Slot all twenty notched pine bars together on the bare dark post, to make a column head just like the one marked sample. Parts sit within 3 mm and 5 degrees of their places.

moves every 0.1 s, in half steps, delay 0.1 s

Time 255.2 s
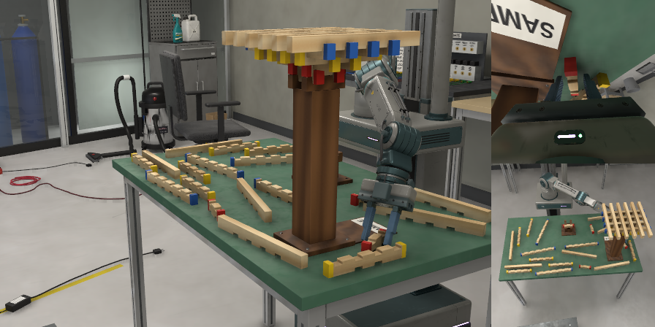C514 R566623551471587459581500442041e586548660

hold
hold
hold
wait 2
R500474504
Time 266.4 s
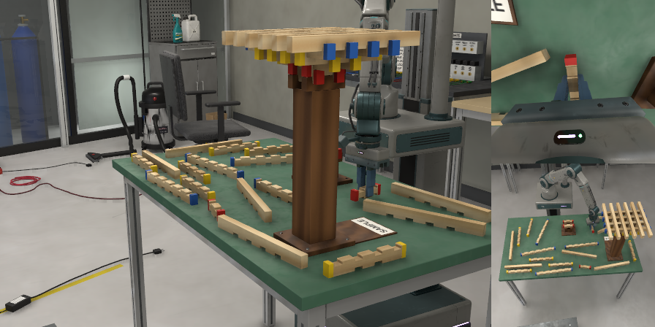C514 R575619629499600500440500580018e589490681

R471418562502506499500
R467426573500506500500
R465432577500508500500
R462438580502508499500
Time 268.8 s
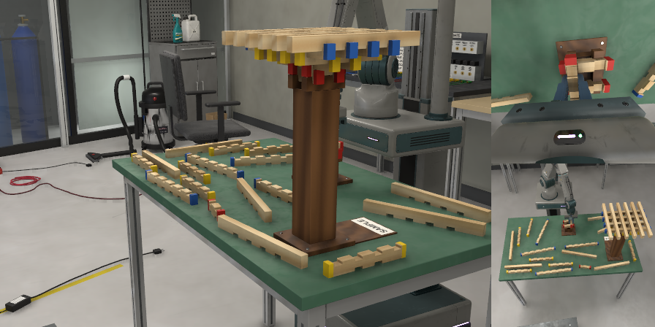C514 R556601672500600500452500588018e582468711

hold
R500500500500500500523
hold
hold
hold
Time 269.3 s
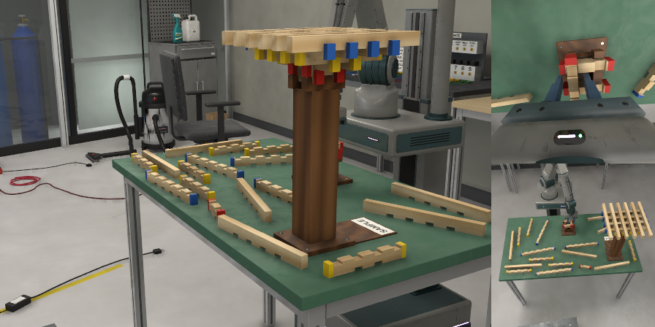C514 R556601672500600500452500588041e582468711

R500496500
R500476500
R501452502
R499428503
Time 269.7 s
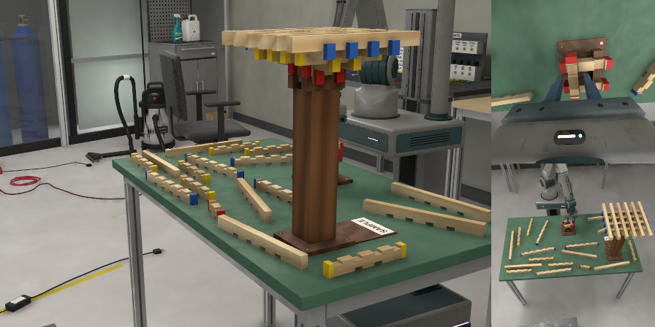C514 R556598671500600500452500588041e583467712

R499418503
R500450500
R500490500
hold
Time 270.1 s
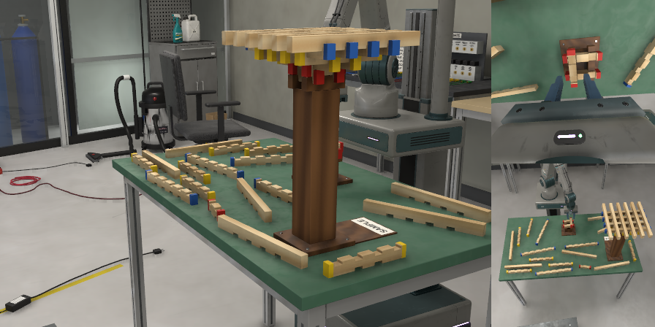C514 R556586672500600500452500588041e588462722

hold
hold
R500502500
B500500499
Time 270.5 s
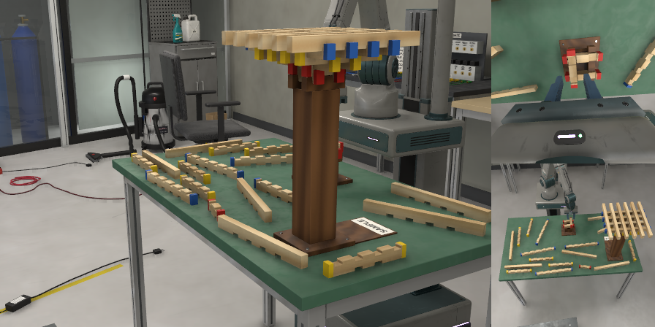C514 R556586672500600500452500588041e588462721

B500500492
B500500478
B500500461
B500500446
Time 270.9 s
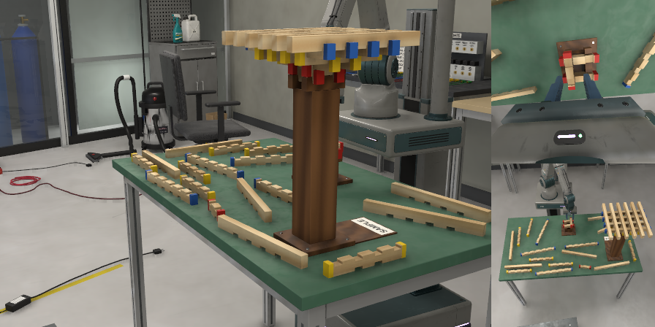C514 R553587674500600500455500589041e587462721

R497500502 B500500436
B500500429
R499500503500502500500 B500500426
B500500426
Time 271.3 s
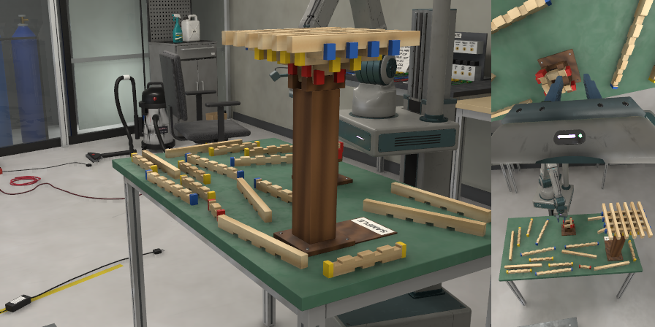C514 R536587691500600500476500597041e579462730

R500498500 B500500431
B500500440
B500500452
R502500499 B500500467
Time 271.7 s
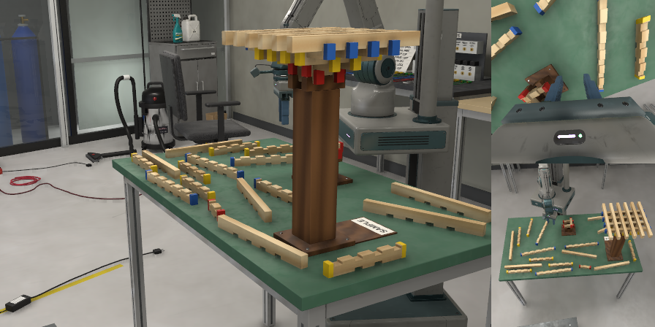C514 R525586706500600500492500600041e575462736

B500500483
B503500490
R501500497500498500500 B511500481
B521499461
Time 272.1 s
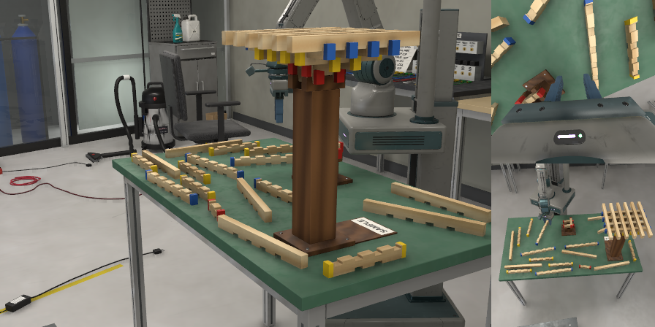C514 R522586711500600500498500600041e574462740

R495502503500500500500 B528499444
B531498438
B530498442
B525499452
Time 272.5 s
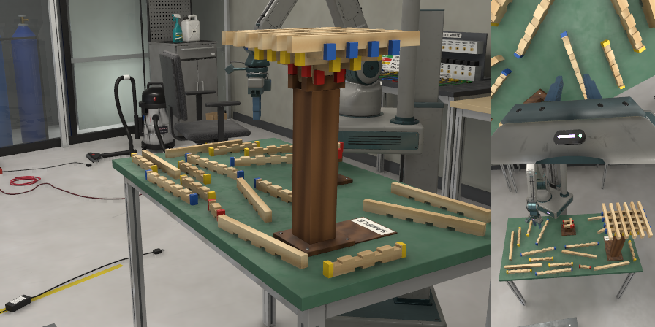C514 R504587728500600500513500599041e561462747

B517500470
R503498498
hold
hold
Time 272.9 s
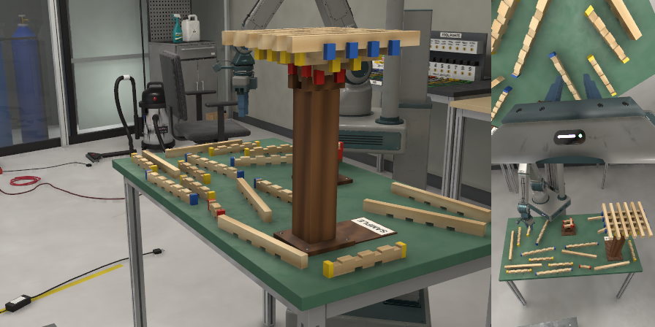C514 R496587737500600500521500598041e552462753

R500500500
hold
hold
R497502474499506498500
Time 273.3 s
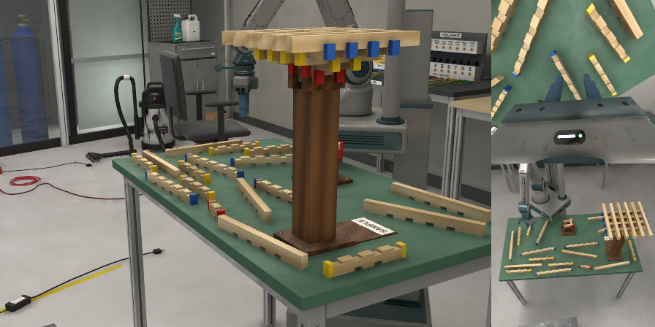C514 R496587736500600500520500598041e553462753

R494508444499512494500
R491512414497520490500
R488514397496524489500
R488514388495526487500
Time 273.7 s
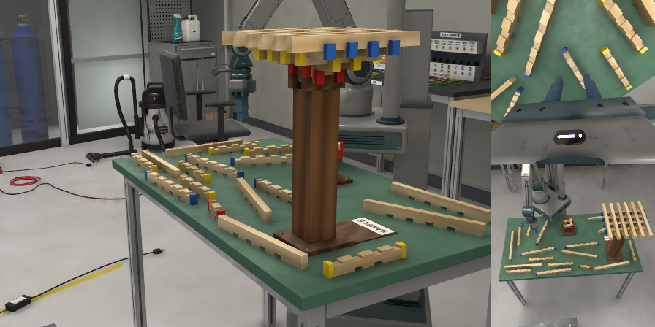C514 R495588723505600499531500595041e549464748

R486514384495526487500
R486514384493526488500
R487514386492526490500
R487514386492526490500
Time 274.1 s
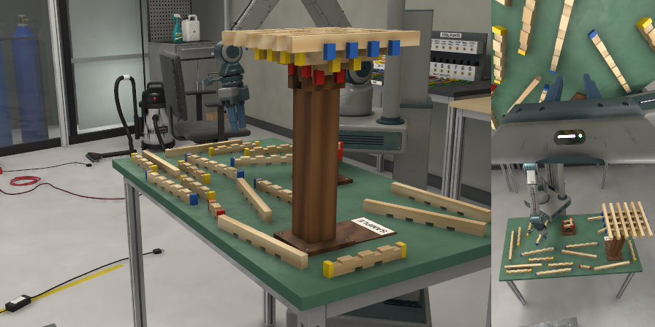C514 R492591699513599493548499588041e540472737

R486512384491526489500
R486514384491526489500
R484514385490526490500
R484514385491526491500
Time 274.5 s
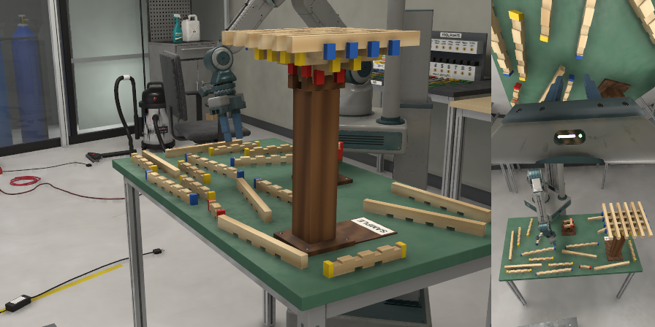C514 R489594675519597486564499577041e534481727

R484512385491528491500
R485512382489526492500
R483512383487526493500
R481514384487526493500
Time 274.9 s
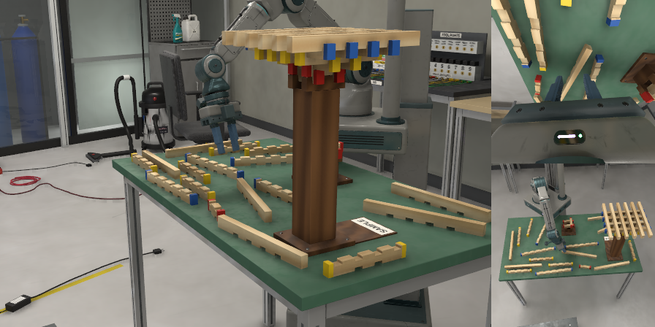C514 R485597650521595475577499564041e529493716

R481514384489528492500
R481512384487528493500
R481512384485526494500
R481518387485526494500
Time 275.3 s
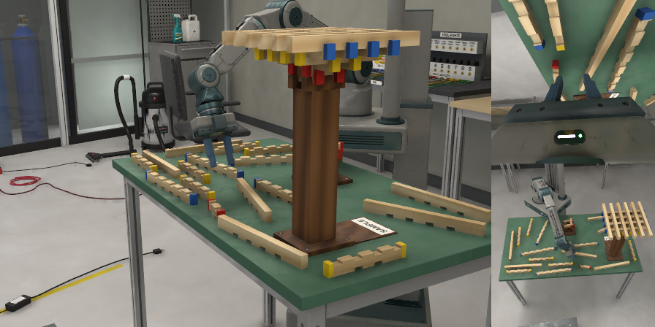C514 R482600626520591464588499547041e526508706

R480526394488526495500
R484530422489522497500
R490530453491514500500
R494518481494508501500
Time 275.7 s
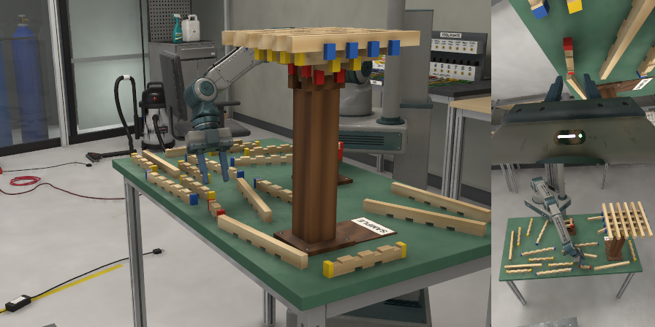C514 R479606607517587454595499533041e525527697

R497508495
hold
hold
R500524500
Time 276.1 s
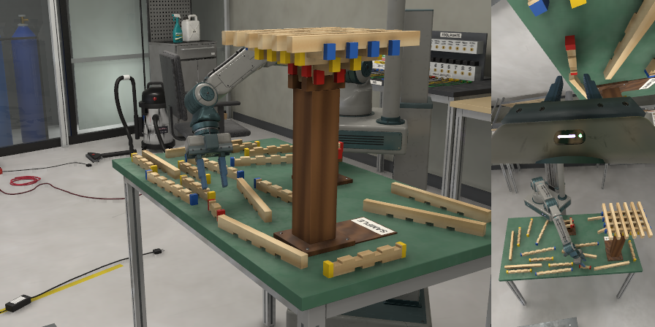C514 R478608605516586452595500530041e525530696

R502550499500498500500
R502564499
R500556500
R500542500
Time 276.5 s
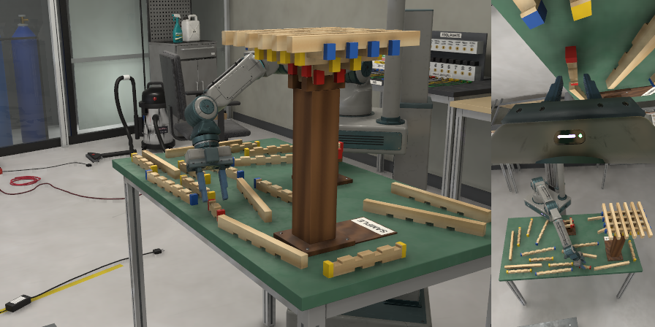C514 R479617605516587453595500531041e524535695

R500528500
R500514500
hold
hold
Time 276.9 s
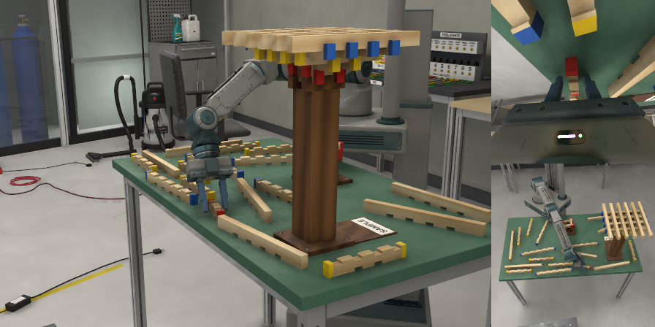C514 R479623605516586452595500531041e524540695

R500500500500500500460
hold
hold
hold
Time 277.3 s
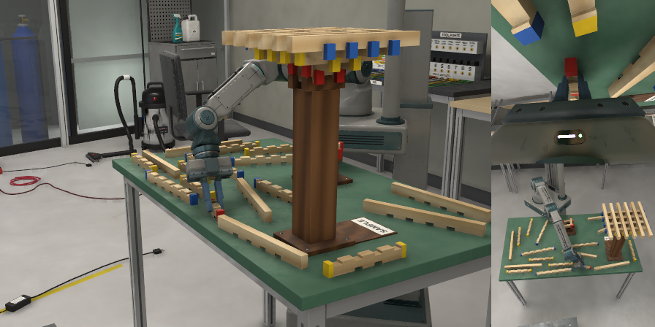C514 R479623605516586452595500531018e524541695

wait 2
R502474503500498500500
R507448508500496500500
R522434522501484502500
R538440536501470502500
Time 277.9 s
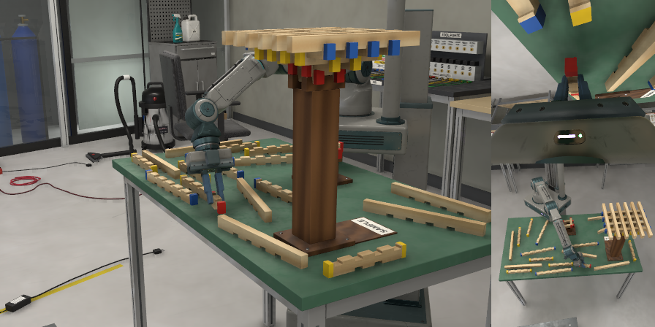C514 R480616606517586453594500534018e524536695

R547450547500462500500
R551458554501460497500
R554466557502460499500
R554470557500460500500
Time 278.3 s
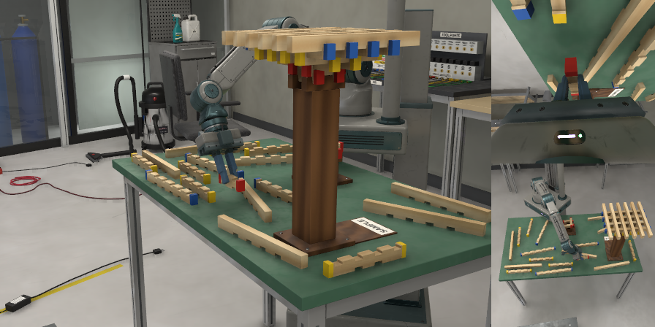C514 R489606616529587459582500557018e524520700

R555470558500460500500
R556470560502460499500
R556470560502460499500
R555472558502458499500
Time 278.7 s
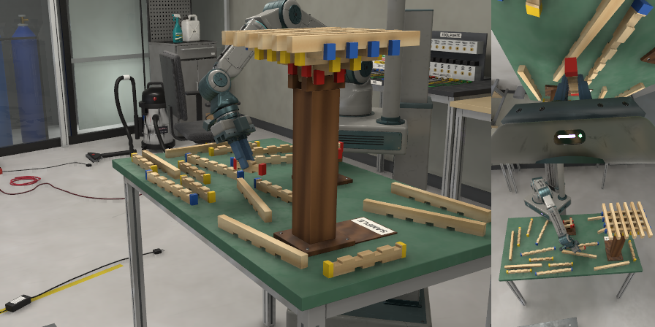C514 R501600628539587468563500578018e525507706

R554472559500460500500
R555472561500460500500
R556472563502460499500
R555476561502460499500
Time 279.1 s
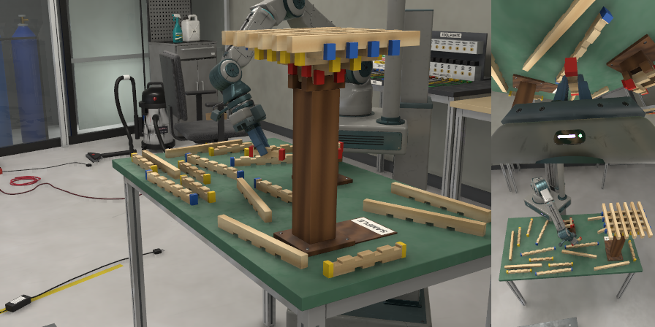C514 R512594640546587480538501592018e528497712

R556480563502460499500
R555482566500460500500
R558484566500460500500
R559486568502460499500
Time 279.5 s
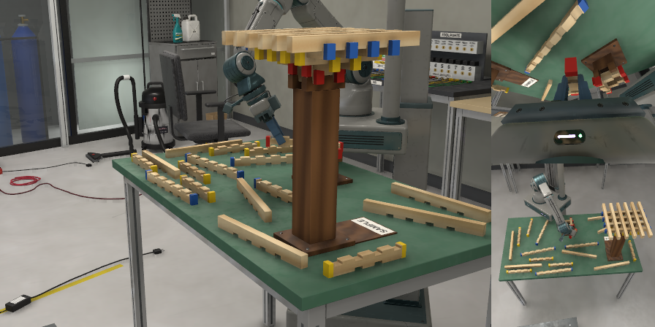C514 R524590653550587494511500599018e533489717

R561490569502460499500
R561494569500460500500
R560498570500460500500
R560502570502460499500
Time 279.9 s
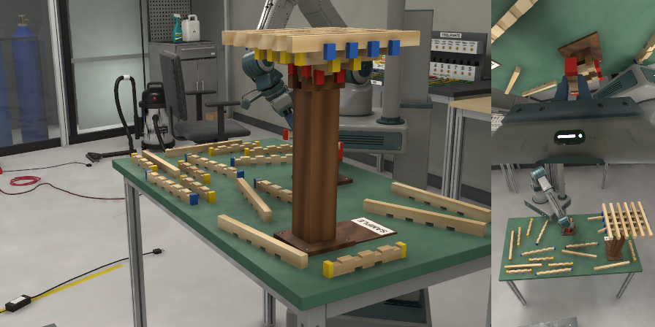C514 R537588668549587509482500598018e538481722

R558510566502462499500
R552516560502464499500
R535524542500472500500
R518526524500482500500
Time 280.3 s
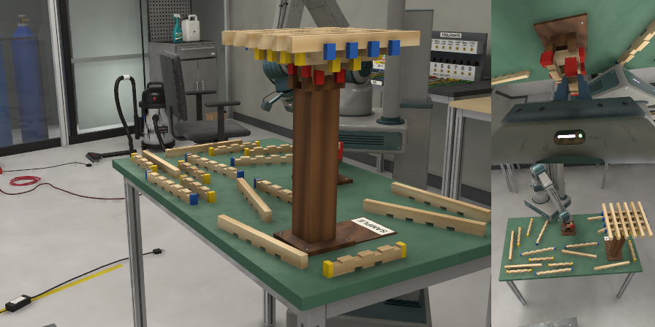C514 R548590681546586522456500590018e543476725

R508520510
hold
hold
hold
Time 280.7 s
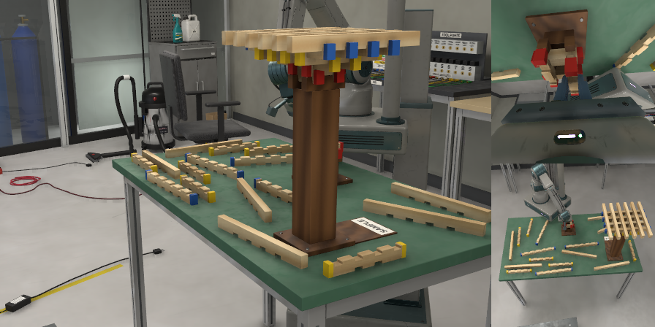C514 R550594683544586524452500588018e543477724

R499508498
R498518497e499508487
R499520498
R500516500
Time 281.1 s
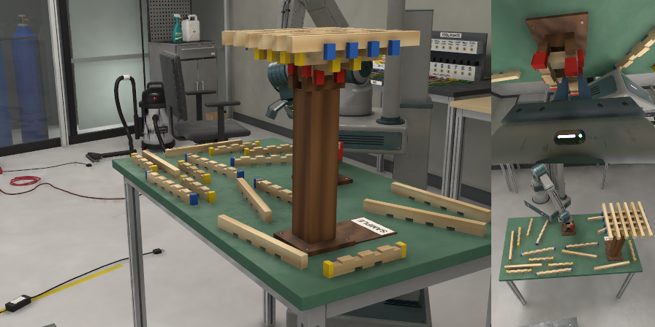C514 R549596683544586524452500588018e542478722

R500514500
R500514500
R500512500
R498508501
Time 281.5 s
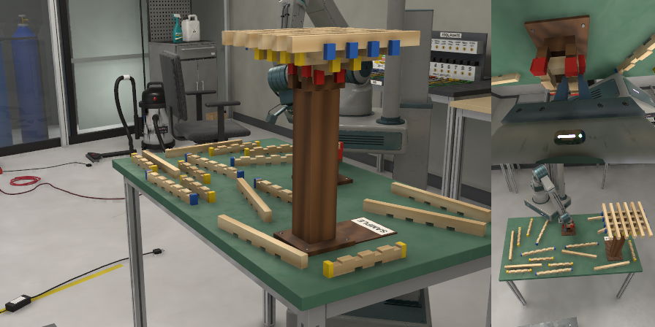C514 R550599682545586524452500588018e542479721

hold
R500500500
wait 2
R500500500500500500523
hold
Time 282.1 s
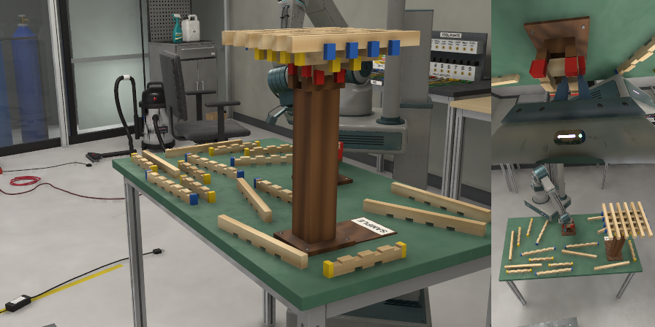C514 R549600682544586524452500588018e541480720

hold
hold
R501486502
R501462502
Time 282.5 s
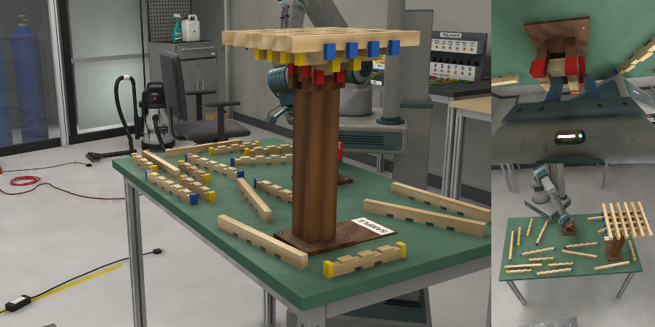C514 R549600682544586524452500588041e541480720

R485442506499494503500
R458436514498484505500
R428452522495474507500
R405480527493468508500
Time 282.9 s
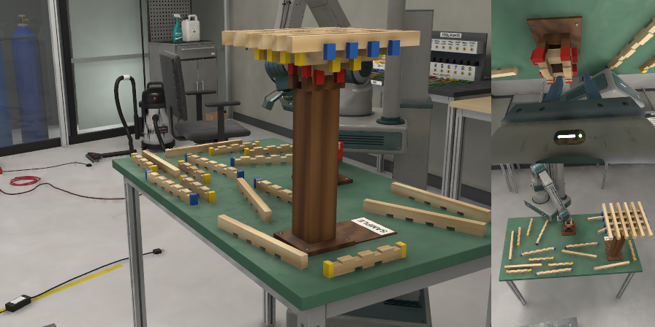C514 R544588684540588526445500584041e545475725

R392502533493466508500
R388512533493466508500
R388514533493464508500
R390516532491464509500
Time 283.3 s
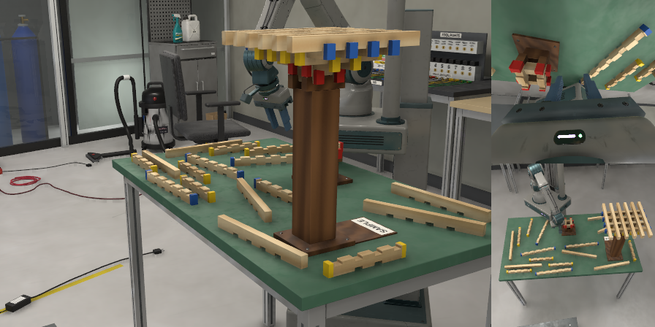C514 R521588691528591530427500568041e541475729

R390516532490464508500
R390516532489464509500
R391516531489464509500
R390516529490464506500
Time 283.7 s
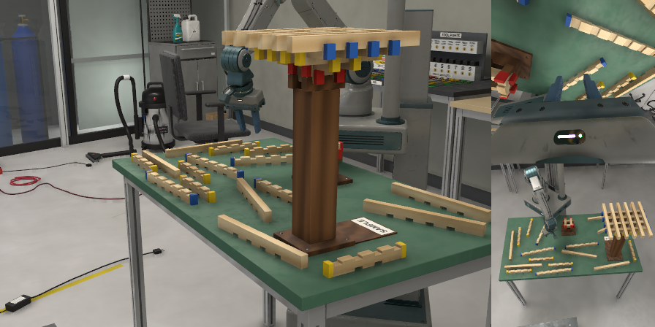C514 R498592698516594529411500547041e533479732

R390516529490464506500
R390516529488464507500
R393514530489464504500
R392514528488466502500
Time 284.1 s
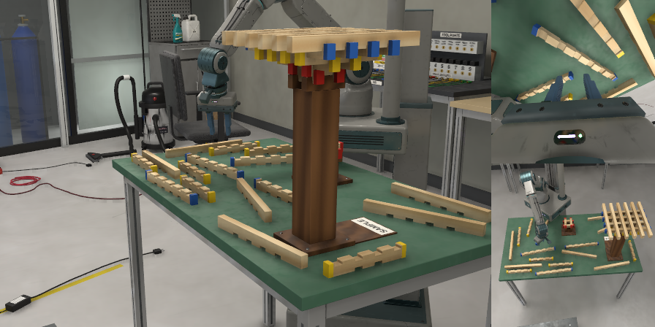C514 R475595704506597524402500522041e525484737

R391516526488466502500
R392516528488464502500
R393514530488464502500
R393514530487464501500
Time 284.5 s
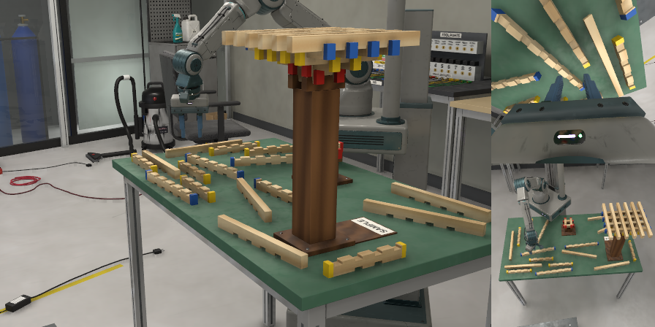C514 R453598710500599516400501496041e514493744

R393514530488464500493
R394516527487464498500
R396518526487466498500
R400524526487466498500
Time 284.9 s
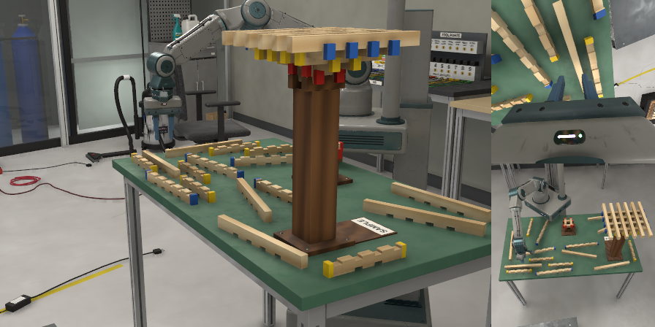C514 R430601716499600507405501470034e504507751

R420530521490470499500
R449534515493478499500
R474526507497488499500
hold
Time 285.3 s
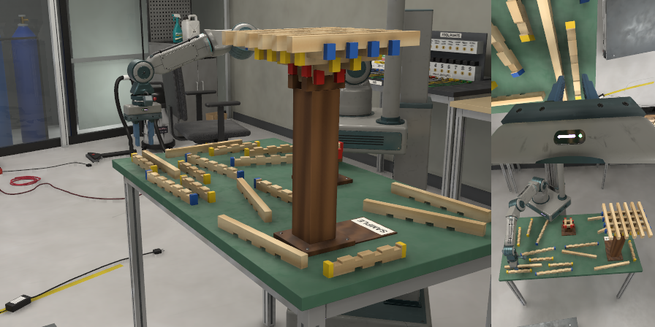C514 R416608720500600501412500453034e496527752

R499504498
R501500497498500501500
R500500500
hold
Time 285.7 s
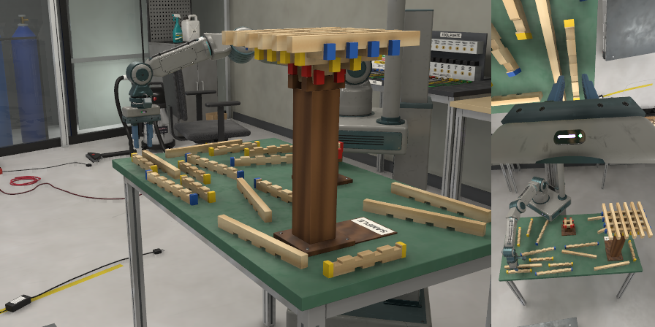C514 R415609720500600500412500452034e495531751

R501512497
R501536493
R500556491
R500562496500498500500
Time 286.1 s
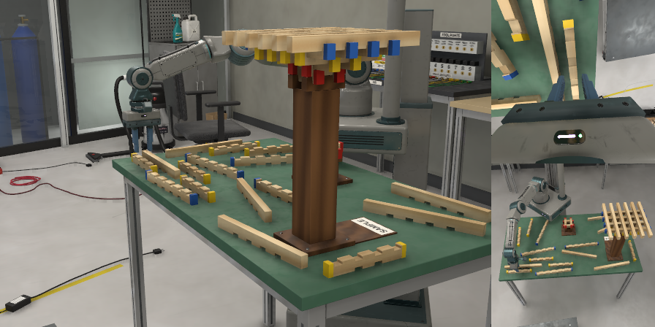C514 R415613719500600500412500452034e495532751

R500552500
R501536502
R498520501
R500510500
